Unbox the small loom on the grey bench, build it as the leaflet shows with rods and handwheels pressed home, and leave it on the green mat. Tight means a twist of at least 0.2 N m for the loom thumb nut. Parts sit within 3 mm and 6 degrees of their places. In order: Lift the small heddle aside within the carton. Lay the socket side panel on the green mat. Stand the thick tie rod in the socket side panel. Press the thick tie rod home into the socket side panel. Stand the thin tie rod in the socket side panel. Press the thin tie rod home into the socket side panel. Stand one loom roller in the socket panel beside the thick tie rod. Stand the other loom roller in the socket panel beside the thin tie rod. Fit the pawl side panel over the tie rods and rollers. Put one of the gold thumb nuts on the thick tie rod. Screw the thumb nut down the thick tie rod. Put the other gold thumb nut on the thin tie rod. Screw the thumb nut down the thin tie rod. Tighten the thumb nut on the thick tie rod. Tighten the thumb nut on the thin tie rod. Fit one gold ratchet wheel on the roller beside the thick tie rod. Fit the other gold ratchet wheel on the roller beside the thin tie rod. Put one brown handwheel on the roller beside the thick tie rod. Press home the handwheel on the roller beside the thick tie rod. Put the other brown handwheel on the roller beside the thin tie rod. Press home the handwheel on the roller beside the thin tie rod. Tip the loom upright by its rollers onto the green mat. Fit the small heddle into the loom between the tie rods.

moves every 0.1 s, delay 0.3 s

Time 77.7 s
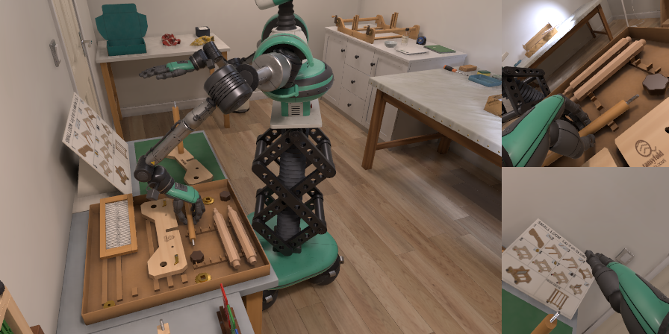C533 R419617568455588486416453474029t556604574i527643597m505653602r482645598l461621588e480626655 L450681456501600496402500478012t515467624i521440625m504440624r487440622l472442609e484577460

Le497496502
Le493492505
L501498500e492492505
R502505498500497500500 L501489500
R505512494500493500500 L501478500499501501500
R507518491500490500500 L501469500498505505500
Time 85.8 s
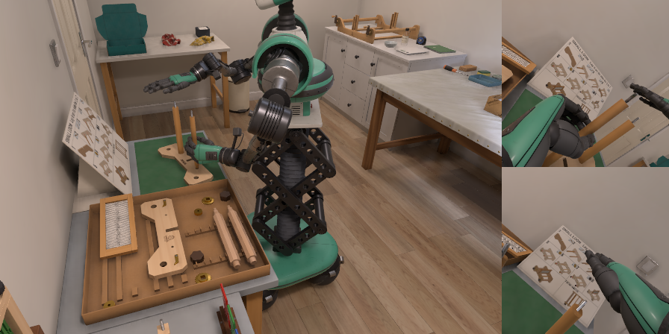C533 R423628562459588477423453457029t556604574i527643597m505653602r482645598l461621588e485629660 L447652532451501587587506549012t515466624i521440626m503439625r488440621l472442609e510594451

L500506500
L500499500t499477491
hold
hold
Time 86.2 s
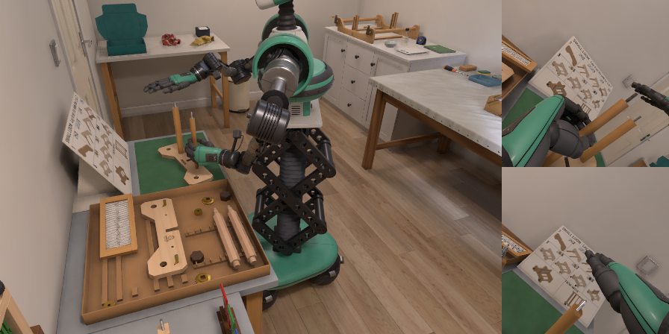C533 R423628562458588477423453457029t556604574i527643597m505653602r482645598l461621588e485629660 L447653532451501587587506549012t516466624i521439626m503439625r488440621l472442609e509595451

hold
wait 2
R505500493500496500500
R510501485500492500500
R515502477500488500500
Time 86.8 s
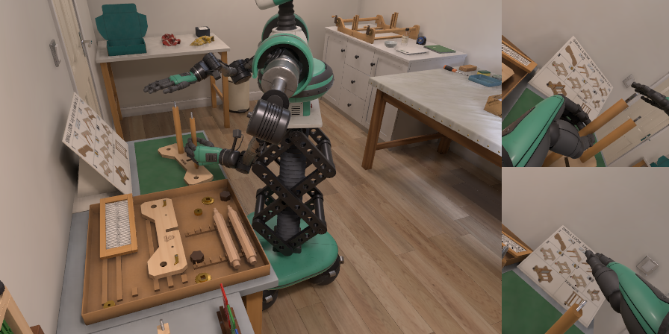C533 R423628562459588477423453457029t556604574i527643597m505653602r482645598l461621588e485629660 L447653532451501587587506549012t515466624i521440626m503439625r488440621l472442609e509595451

R517503472500484500500
R519503469500482500500
R520502468500481500500
R520502467500481500500
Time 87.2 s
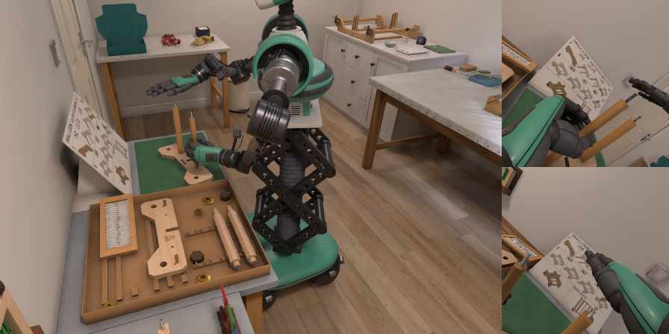C533 R428629554463588471431453445029t556604574i527643597m505653602r482645598l461621588e484629658 L447653532451501587587506549012t515466624i521440626m503439625r488440621l472442609e509595451

R520502468500481500500
R520503467499480499500
R520504468499481499500
R517509472500483500500e489491489
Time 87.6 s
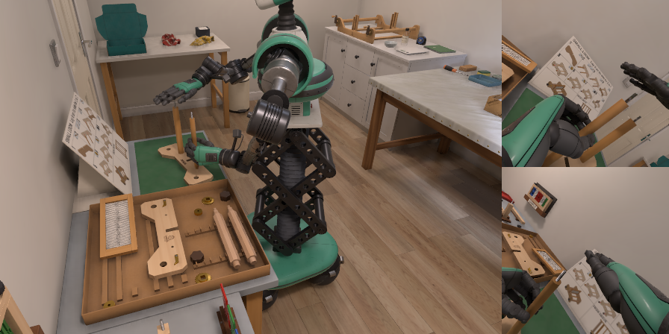C533 R437630540471588463448453429029t556604574i527643597m505653602r482645598l461621588e480626654 L447653532451501587587506549012t515466624i521440626m503439625r488440621l472442609e509595451

R514515477500486500500e493493491
R507518487500492500500
R503518495499497499500
R501513500
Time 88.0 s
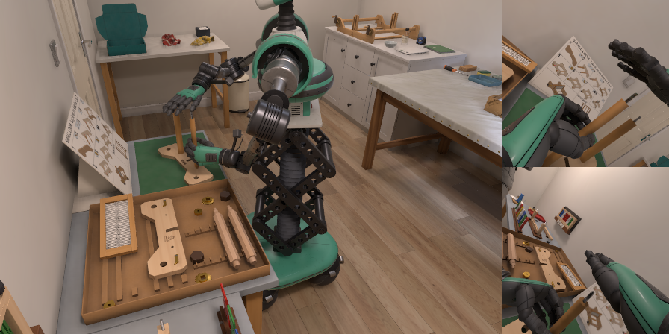C533 R444633528481588457466453418029t556604574i527643597m505653602r482645598l461621588e476623649 L447653532451501587587506549012t515466624i521440626m503439625r488440621l472442609e509595451

hold
hold
hold
R500501500
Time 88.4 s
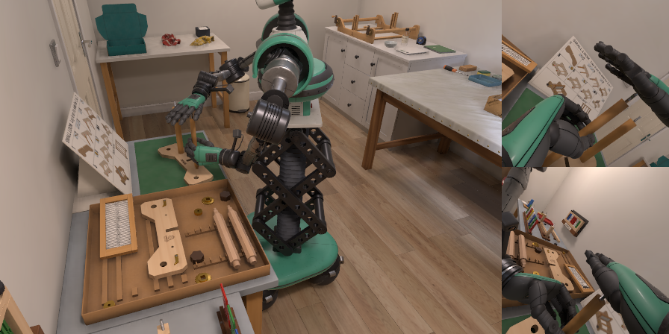C533 R445638527483588456468453418029t556604574i527643597m505653602r482645598l461621588e477625649 L447653532451501587587506549012t515466624i521440626m503439625r488440621l472442609e509595451

R500503501
R500505501
R500505500
R500505500
R500506500
R500506500
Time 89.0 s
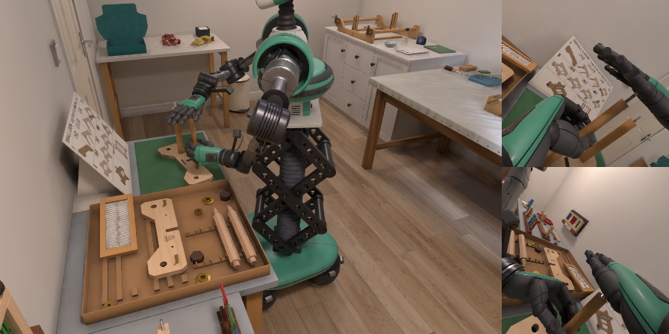C533 R445640527483588456468453418029t556604574i527643597m505653602r482645598l461621588e478625649 L447653532451501587587506549012t515466624i521440626m503439625r488440621l472442609e509595451

R500506500
R500507500
R500508500
R499508500
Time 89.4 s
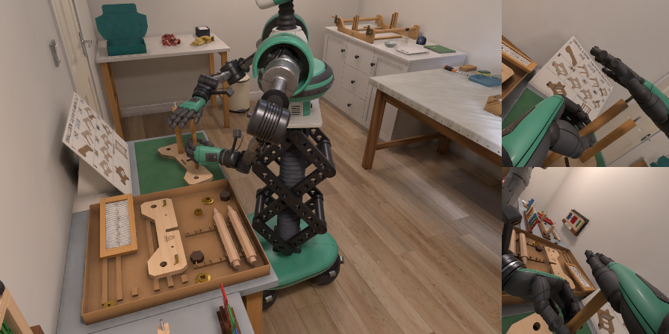C533 R445641527483588456468453418029t556604574i527643597m505653602r482645598l461621588e478626649 L447653532451502587587506549012t515466624i521440626m503439625r488440621l472442609e509595451

R499509500
R499511500500500500500
R500510500
R500511500
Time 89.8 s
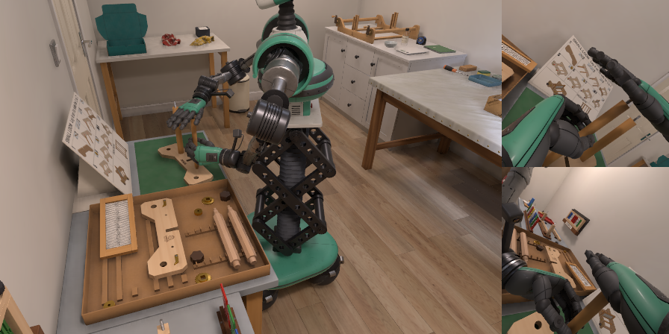C533 R445643527483588456468453418029t556604574i527643597m505653602r482645598l461621588e479626649 L447653532451502587587506549012t515467624i521441626m503440625r488440621l472442609e509595451

R500512501
R500513501
R499515501
R498517500
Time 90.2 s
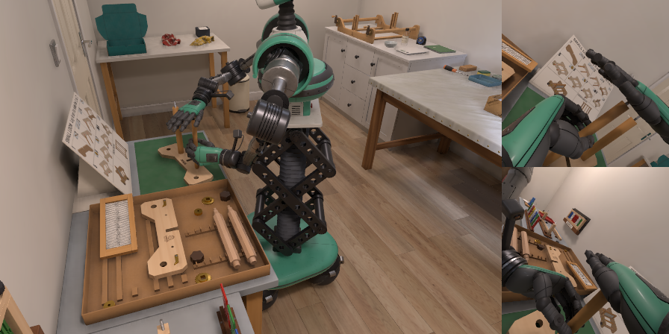C533 R445644527483588457468453417029t556604574i527643597m505653602r482645598l461621588e479627649 L447653532451502587587506549012t513467624i520441625m503440625r488440621l472442609e509595451

R498519500 Lt503476491r500504498
R499520501
R499522501
R498523501 Lt506476491r500503499
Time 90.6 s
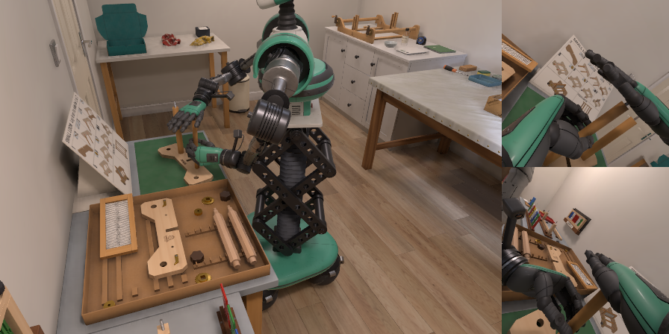C533 R445645527483589457469453417029t556604574i527643597m505653602r482645598l461621588e479627648 L447653532451502587587506549012t512467624i520441625m503440625r488440621l472442609e509595451

R498523501
R499500500500500500500 L499500499500500500500t509475491
R498500500
hold
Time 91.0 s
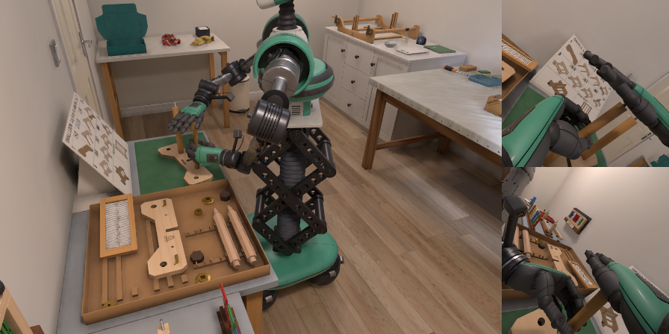C533 R445646526483589457469454417029t556604574i527643597m505653602r482645598l461621588e479627648 L447654532451502587587506549012t510467624i520441625m503440625r487440621l472442609e509595451

hold
hold
L500499500
R499501502498501500500 Lt509475491
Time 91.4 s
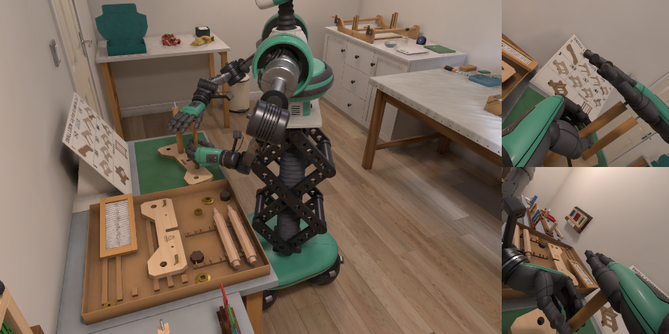C533 R445645526483589458469455417029t556604574i527643597m505653602r482645598l461621588e479627648 L447654532451502587587506548012t512467624i521441625m503440625r487441621l472442609e509595451

R499495502
R500487501
R500478500
R501476500
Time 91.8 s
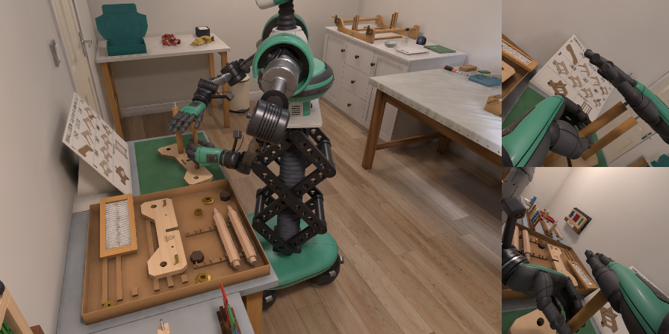C533 R445645527483589457468454417029t556604574i527643597m505653602r482645598l461621588e479627649 L447654532451502587587506548012t512468624i521441625m503440625r487440621l472442609e509595451

R501485500
hold
hold
Lt508478492i500513495m500503499
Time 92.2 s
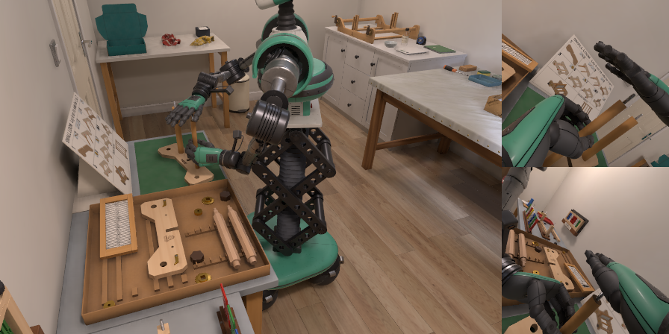C533 R445638527483588456468453418029t556604574i527643597m505653602r482645598l461621588e477625648 L447654532451502587587506549012t513467624i521441626m503440625r487441621l472442609e509595451

Lt504490497i500506498m500502499r500501500
Lt499500500i499500500m500499500r500499500
Lt500501500i499499500l500499500
Lt500501500i500498500m500498500r500498500l500498500
Lt501501500i500498500m500498500r500497500l500497500
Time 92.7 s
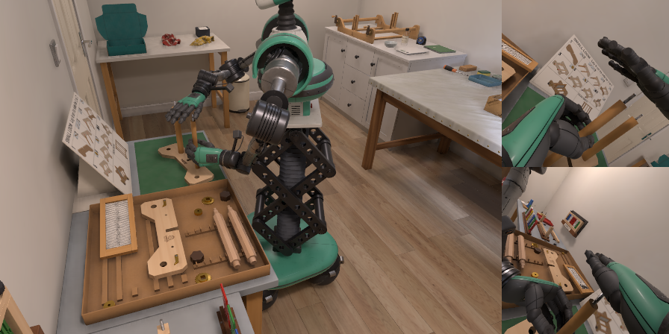C533 R445637527483588456468453418029t556604574i527643597m505653602r482645598l461621588e477625648 L447654532451502587587506549014t513468624i521440626m503439625r487440621l472442609e509595451

Lt500503500i500496500m500496500r500496500l500495500
Lt501507500i500492500m500493500r500492500l499488500
Lt502506500l500491500
Lt502503500i500496500r500496501l501493500
hold
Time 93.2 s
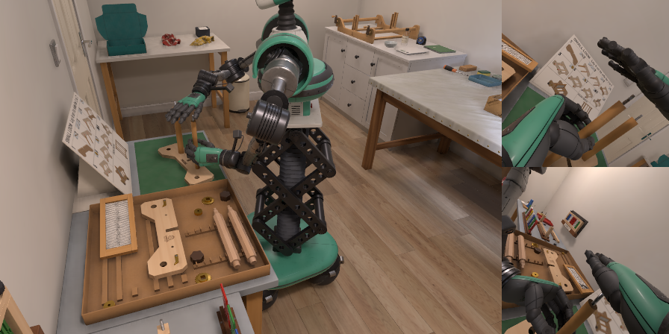C533 R445637527483588456468453418029t556604574i527643597m505653602r482645598l461621588e477625648 L447654532451502587587506549021t513471625i521436626m503436625r487436621l472437609e509595451

hold
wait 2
R500491500 L504498492
R500483500 L509497484
R500480500 L514496476
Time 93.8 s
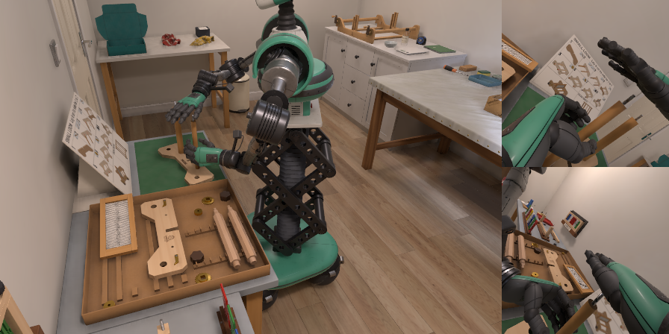C533 R445637527483588456468453418029t556604574i527643597m505653602r482645598l461621588e477625648 L447654532451502587587506549030t515476625i521430626m503431625r487430622l473428610e509595451

R501484500 L515496474
R500490500 L513496477
L509497483
L505498490
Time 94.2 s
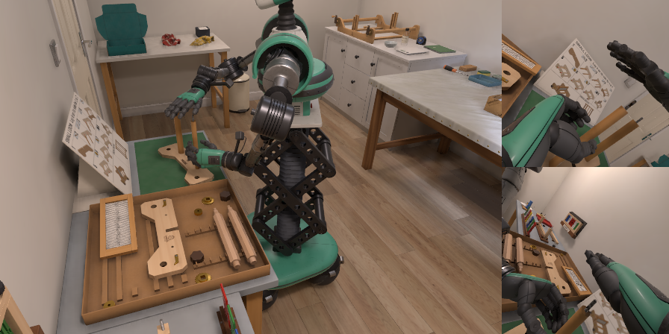C533 R445631527483588456468453418029t556604574i527643597m505653602r482645598l461621588e475622648 L451653525451503587587506549030t515476625i521430626m503431625r487431622l473428610e515589449

R500500501
hold
hold
B499500501
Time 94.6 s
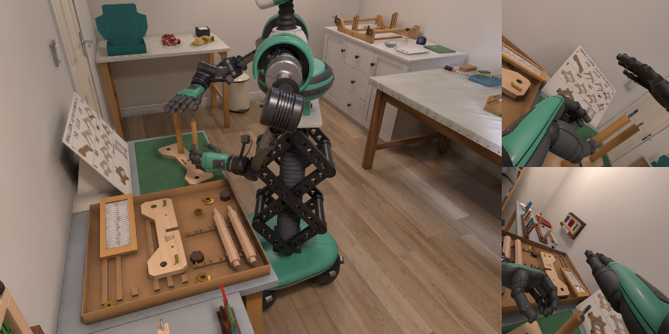C533 R445630527483588456468453418029t556604574i527643597m505653602r482645598l461621588e475622648 L454651519451503587587505549030t515476625i521430626m503431625r487431622l473428610e517585449

B493498511
B481494528
B469489546
B461487556
B461487558
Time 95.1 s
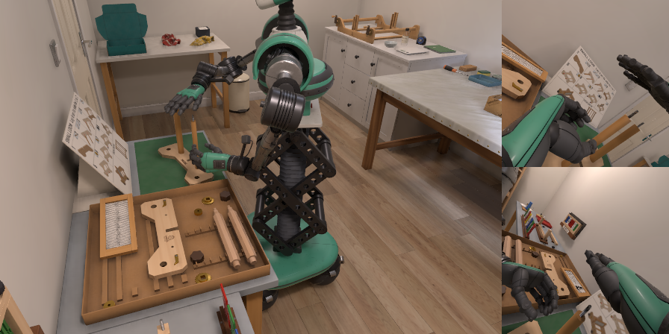C533 R446630525484588456469453417029t556604574i527643597m505653602r482645598l461621588e476622646 L456652517450503586586505550030t515476625i521430626m503431625r487431622l473428610e525585449

B466489550
B478492534
hold
hold
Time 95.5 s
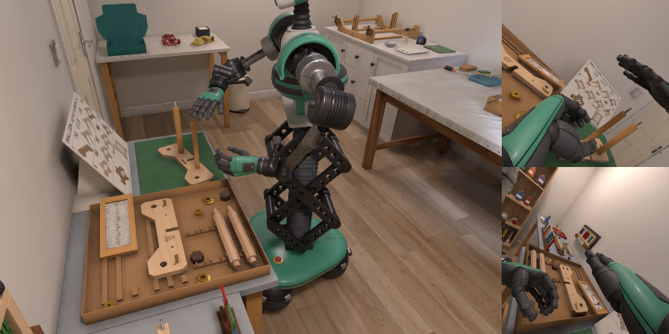C533 R473629516490588454483453414029t556604574i527643597m505653602r482645598l461621588e481622640 L483651510437502578578506563030t515476625i521430626m503431625r487431622l473428610e560585452

hold
hold
hold
hold
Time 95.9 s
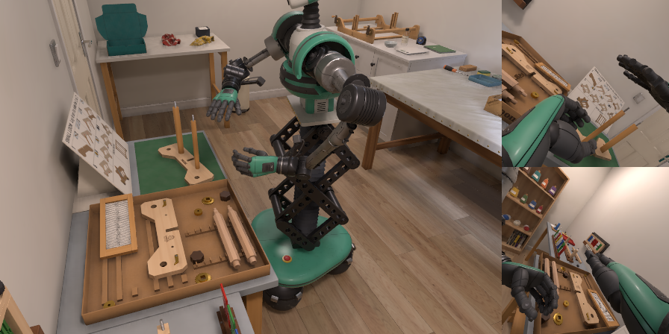C533 R477630515492588454486453413029t556604574i527643597m505653602r482645598l461621588e482622639 L488651509434503575575505566030t515476625i521430626m503431625r487431622l473428610e565585454

hold
hold
hold
hold
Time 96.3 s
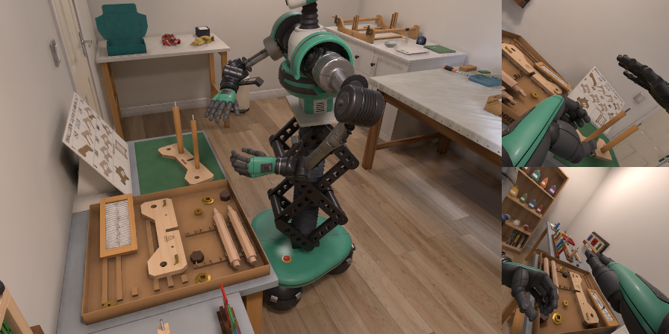C533 R478629515492588453486453413029t556604574i527643597m505653602r482645598l461621588e482622639 L489651509434502575575506566030t515476625i521430626m503431625r487431622l473428610e565585454

L500489495
L498476489t500502500i500498500m501498501r501498500l500498500
L497463482
L495457477r500498500
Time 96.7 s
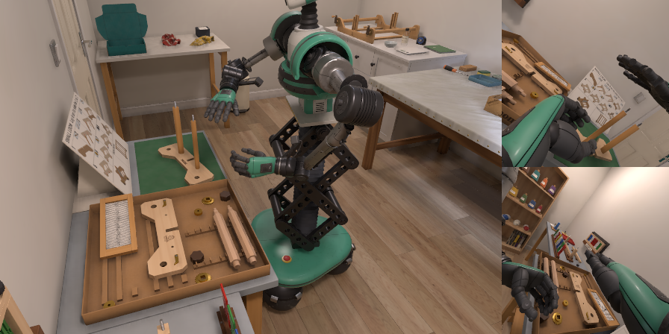C533 R478630515492588454486453413029t556604574i527643597m505653602r482645598l461621588e482622639 L488651509434502575575505566030t515476625i521430626m503431625r487431622l473428610e566584454

L493459467m500499500
L492466458
L491479451497500499500
L490490450493500497500
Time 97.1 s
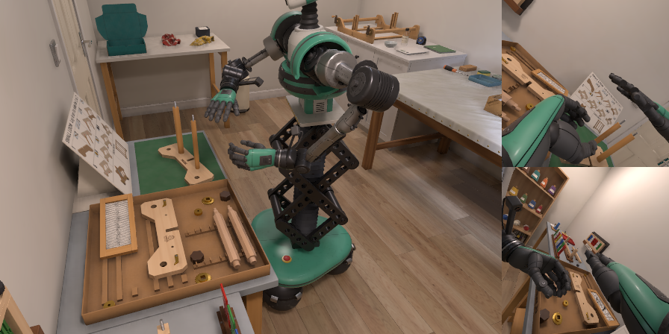C533 R478630515492588454486453413029t556604574i527643597m505653602r482645598l461621588e482622639 L487636501434503575575505566034t514477625i521428626m504429626r488428622l473426610e577569457

L491496458488499495500
L493497469483499494500e509488508
L496497477481499493500e510487509
L496497480481499493500
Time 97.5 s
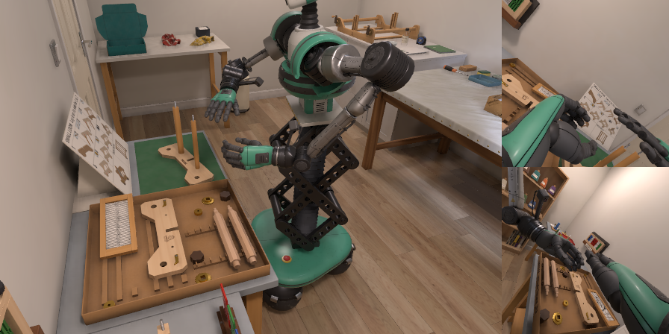C533 R478630515492588454486453413029t556604574i527643597m505653602r482645598l461621588e482622639 L483629481434509575575508565034t514477625i521428626m504428626r487428622l473426610e581561461

L496497482481499493500
L496497482480499493500
L496497482480499493500
L495497482481499493500
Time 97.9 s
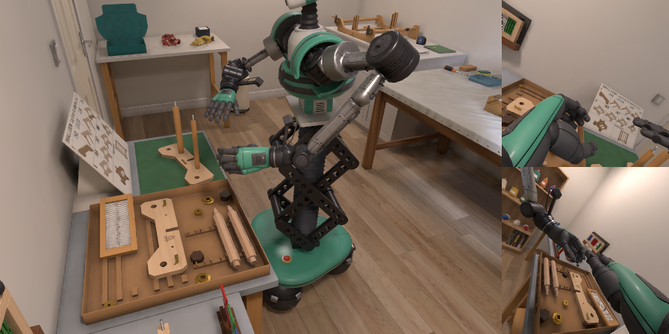C533 R478629515492588453486453413029t556604574i527643597m505653602r482645598l461621588e482622639 L481629471435534568576517563034t514477625i521428626m504428626r487428622l473426610e584556464

L495498482481499492500
L496499483481499492500
L496501483481499493500
L495502484481499493500
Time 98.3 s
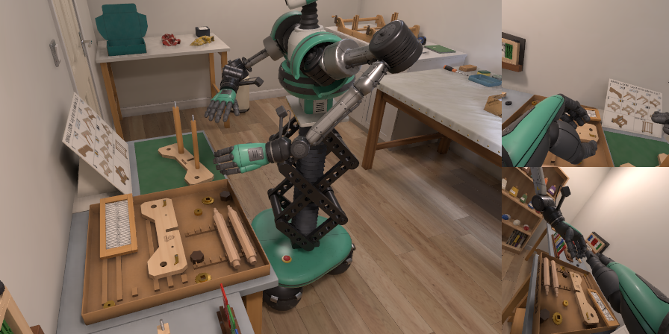C533 R478630515492588454486453413029t556604574i527643597m505653602r482645598l461621588e482622639 L479629463439557555577526558034t514477625i521428626m504428626r487428622l473426610e586551467

L495504484481499493500
L496506485481499493500
L497507487484499494500
L498506491487500495500
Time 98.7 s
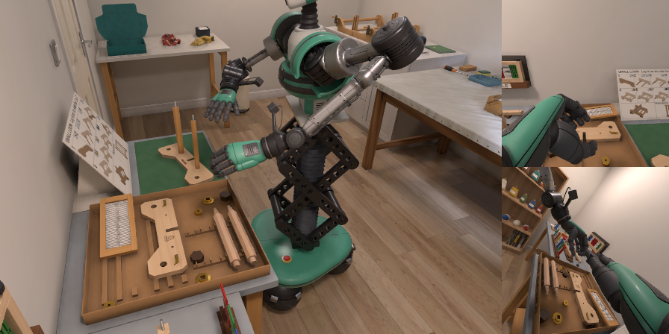C533 R478630515492588454486453413029t556604574i527643597m505653602r482645598l461621588e482622639 L478630455446576536579532551034t514477625i521428626m504428626r487428622l473426610e588552468

L498506493488500495500e520547498
L497508493486500495500e516548499
L496511491484499494500e507543498
L496514491482499493500e502537498
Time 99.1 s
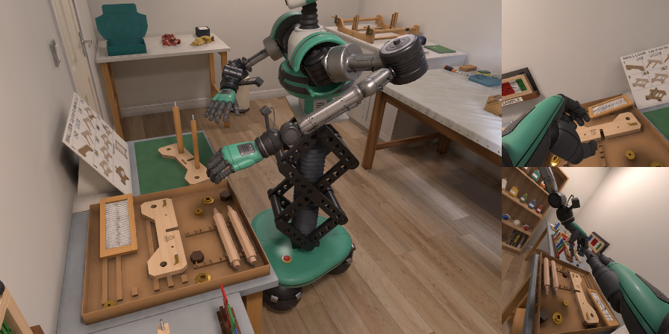C533 R478630515492588454486453413029t556604574i527643597m505653602r482645598l461621588e482622639 L477633450453586518582536545034t514477625i521428626m504428626r487428622l473426610e595567466

L496515492481499493500e497529497
L496516492486500490500
L496516492495501486500
L497518491502501483500
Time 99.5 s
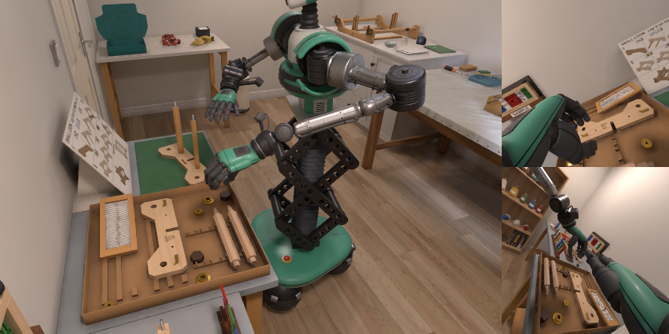C533 R478630515492588454486453413029t556604574i527643597m505653602r482645598l461621588e482622639 L476639446461592498585537537034t514477625i521428626m504428626r487428622l473426610e597583465

L496519491506501481500
L495519491507501481500
L495519492507501481500
L497521493506501482500
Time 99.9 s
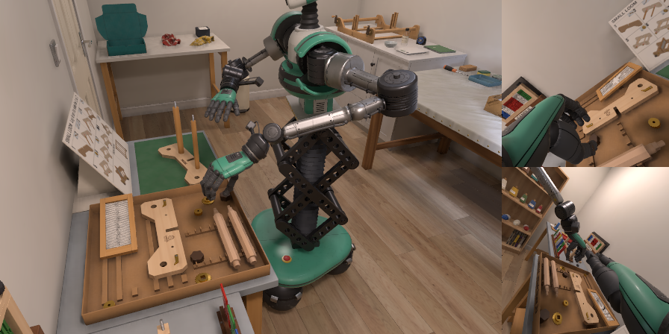C533 R478630515492588454486453413029t556604574i527643597m505653602r482645598l461621588e482622639 L475646442480598492591522534034t514477625i521428626m504428626r487428622l473426610e586578460

L499524495506501483500
L500525497505501487500
L502523499503501493500
L503517501501500497500
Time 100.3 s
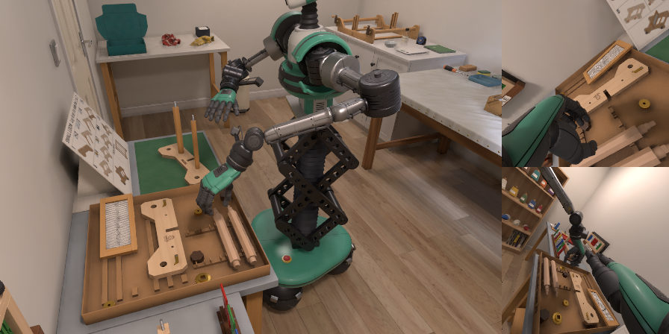C533 R478630515492588454486453413029t556604574i527643597m505653602r482645598l461621588e482622639 L475655439506600503594494534034t514477625i521428626m504428626r487428622l473426610e574579455

hold
L501501500499500500500
hold
hold
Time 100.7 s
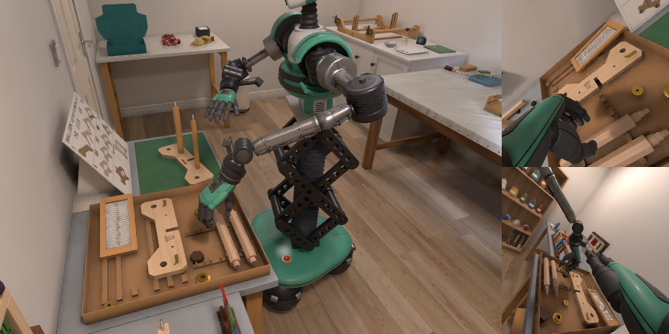C533 R478630515492588454486453413029t556604574i527643597m505653602r482645598l461621588e482622639 L475663439516599507593483532034t514477625i521428626m504428626r487428622l473426610e569581454

L501505499
L502512497
L504520497499501500500
L505525498
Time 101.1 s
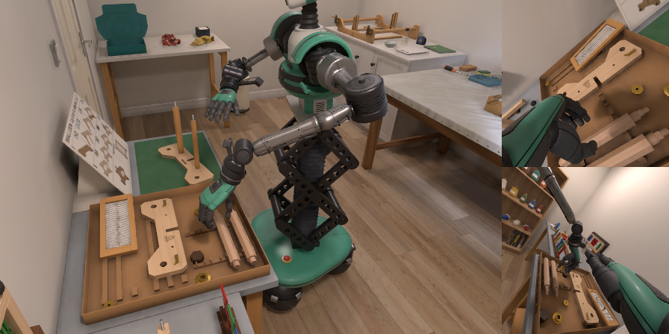C533 R478630515492588454486453413029t556604574i527643597m505653602r482645598l461621588e482622639 L475663439516599506593483532034t515477625i521428626m504428626r487428622l473426610e569581454

L504526500
L504524500
L503518500
L503512501
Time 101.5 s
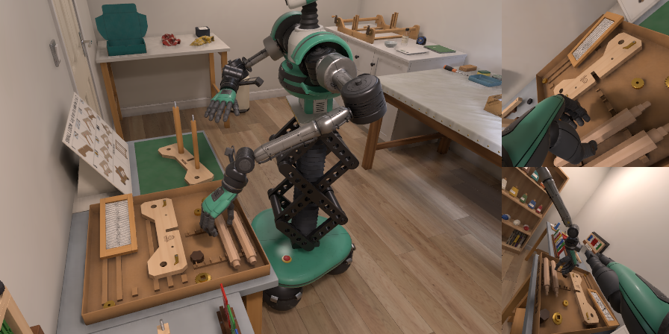C533 R478630515492588454486453413029t556604574i527643597m505653602r482645598l461621588e482622639 L477672438516599505593483532034t514477625i521428626m504428626r487428622l473426610e567582454

L501506501
hold
hold
Lt500499500i500503500m500501500r500501500
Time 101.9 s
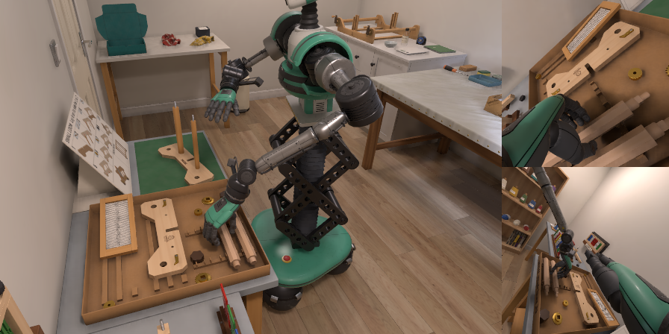C533 R478630515492588454486453413029t556604574i527643597m505653602r482645598l461621588e482622639 L478678438516599505593484532034t514477625i521428626m504428626r487428622l473426610e565583454

Lt500494500i500507500m500506500r500506500l500504500
hold
Lt500499500i500507500m500506500r500506500l500504500
L500500500t501499499i500503499m500501499r500506500l500506500
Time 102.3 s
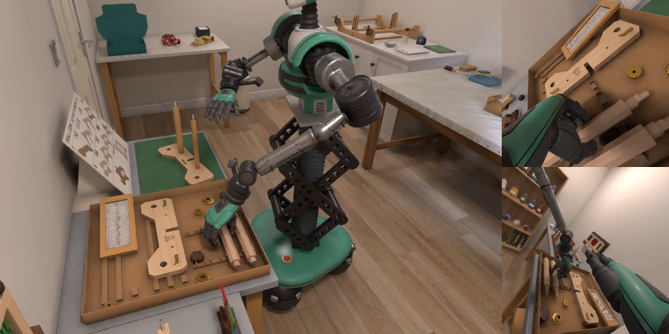C533 R478630515492588454486453413029t556604574i527643597m505653602r482645598l461621588e482622639 L478679438516599505593484532030t515476625i521432626m504430626r487430622l473427610e565583453

Lt501488497i500507498m500503499r500506500l500508500
Lt502477493i500511496m500504498r500503499
Lt503471491i499514496m500506498r501505498
hold
